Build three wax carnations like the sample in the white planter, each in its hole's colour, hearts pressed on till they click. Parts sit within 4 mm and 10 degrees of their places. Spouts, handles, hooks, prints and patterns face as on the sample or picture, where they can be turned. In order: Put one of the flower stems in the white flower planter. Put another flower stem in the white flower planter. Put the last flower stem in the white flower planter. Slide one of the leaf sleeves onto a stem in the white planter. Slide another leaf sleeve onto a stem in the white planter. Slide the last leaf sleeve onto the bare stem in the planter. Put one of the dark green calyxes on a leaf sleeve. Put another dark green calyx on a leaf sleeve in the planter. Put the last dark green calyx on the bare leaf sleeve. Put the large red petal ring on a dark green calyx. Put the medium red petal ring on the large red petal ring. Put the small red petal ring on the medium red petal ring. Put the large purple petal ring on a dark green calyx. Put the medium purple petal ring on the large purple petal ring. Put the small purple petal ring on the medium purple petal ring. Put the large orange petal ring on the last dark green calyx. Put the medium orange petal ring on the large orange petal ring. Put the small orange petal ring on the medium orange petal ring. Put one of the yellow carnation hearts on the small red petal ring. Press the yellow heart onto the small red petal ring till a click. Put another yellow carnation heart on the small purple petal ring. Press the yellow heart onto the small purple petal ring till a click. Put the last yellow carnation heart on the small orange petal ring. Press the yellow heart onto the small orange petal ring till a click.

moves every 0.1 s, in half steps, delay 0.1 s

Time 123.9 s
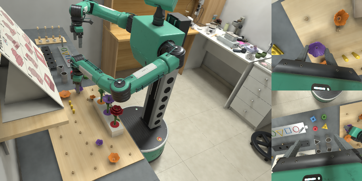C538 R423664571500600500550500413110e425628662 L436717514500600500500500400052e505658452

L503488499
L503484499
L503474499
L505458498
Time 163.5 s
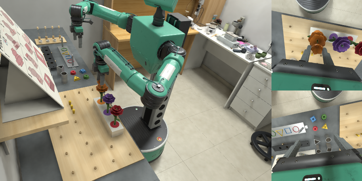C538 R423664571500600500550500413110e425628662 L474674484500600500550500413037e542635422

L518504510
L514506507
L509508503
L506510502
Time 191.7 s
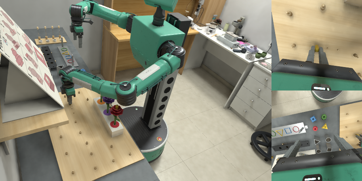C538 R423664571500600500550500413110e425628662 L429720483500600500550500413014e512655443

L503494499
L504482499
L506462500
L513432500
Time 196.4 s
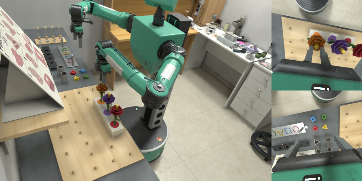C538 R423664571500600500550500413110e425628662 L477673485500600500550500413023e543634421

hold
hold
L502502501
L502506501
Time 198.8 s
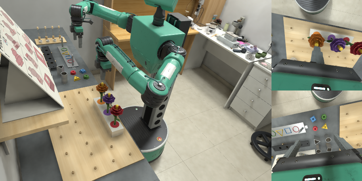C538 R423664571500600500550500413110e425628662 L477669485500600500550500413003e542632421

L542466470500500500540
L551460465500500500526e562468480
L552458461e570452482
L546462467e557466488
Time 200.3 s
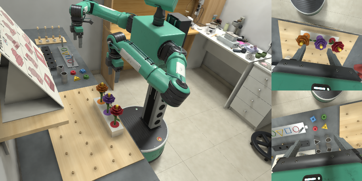C538 R424664571500600500550500413110e425628662 L492656474500600500550500413069e562624416

L477518522500500500460
L461530533500500500464
L450540540
L450544540
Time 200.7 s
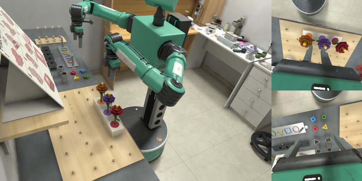C538 R424664571500600500550500413110e425628662 L487660478500600500550500413023e555625418

L458546536
L475548523
L490548509
L499540502
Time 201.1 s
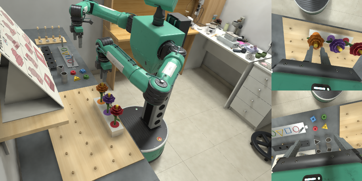C538 R423664571500600500550500413110e425628662 L477671485501600500550499414023e543630421

L502530501
L503516499
hold
L504500501
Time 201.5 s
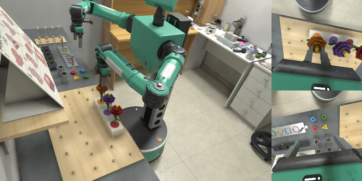C538 R423664571500600500550500413110e425628662 L477678485500600500550500414023e543633421

hold
L502498501499500502489
hold
hold
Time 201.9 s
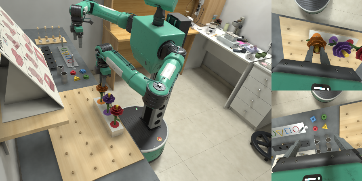C538 R423664571500600500550500413110e425628662 L477679485500600500550500414014e543634421

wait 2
L502496501
L502494501
L502492501e500490500
L503492499
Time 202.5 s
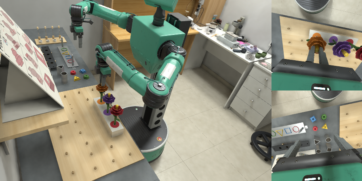C538 R423664571500600500550500413110e425628662 L477678485500600500550500414014e543633421

hold
hold
hold
L502502501
L502504501
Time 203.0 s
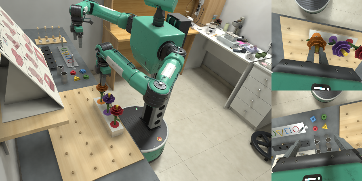C538 R423664571500600500550500413110e425628662 L477677485500600500550500414014e543632421

L502504501
L502502501
hold
hold
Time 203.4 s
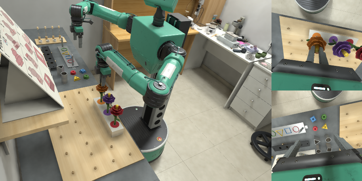C538 R423664571500600500550500413110e425628662 L477678485500600500550500414014e543632421

L504500501500500500509
hold
L502498501
hold
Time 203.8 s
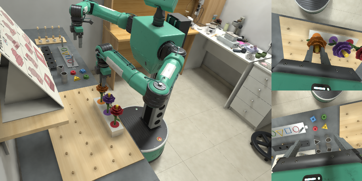C538 R423664571500600500550500413110e425628662 L477679485500600500550500414023e543633421

L502496501
L504484499
L508468496
L523446483
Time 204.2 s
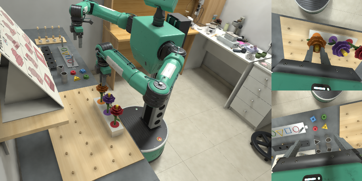C538 R423664571500600500550500413110e425628662 L477676485500600500550500414023e544632421

L542430470
L557430459
L561442454
L549458464
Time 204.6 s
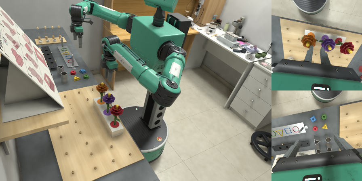C538 R424664571500600500550500413110e425628662 L487662478499600500550500413023e553626418

L529474478
L513488492
hold
hold
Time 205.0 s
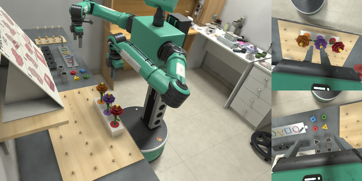C538 R423664571500600500550500413110e425628662 L492657474500600500550500413023e562625416

hold
L502498501500500500540
L502498501500500500540
L502500501500500500540
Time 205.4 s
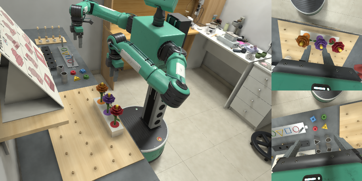C538 R424664571500600500550500413110e425628662 L492657474500600500550500413048e562625416

L502500501500500500521
hold
hold
hold
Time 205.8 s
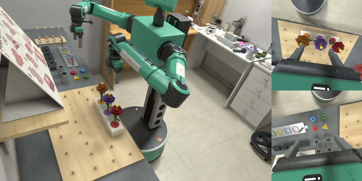C538 R424664571500600500550500413110e425628662 L492657474500600500550500413080e562625416

hold
hold
hold
hold
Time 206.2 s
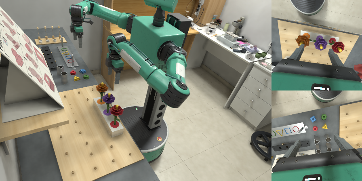C538 R424664571500600500550500413110e425628662 L492657474500600500550500413080e562625416

hold
hold
hold
hold
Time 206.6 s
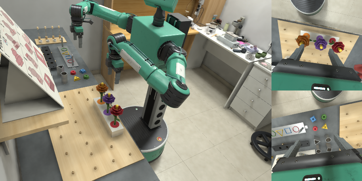C538 R424664571500600500550500413110e425628662 L492657474500600500550500413080e562625416

done
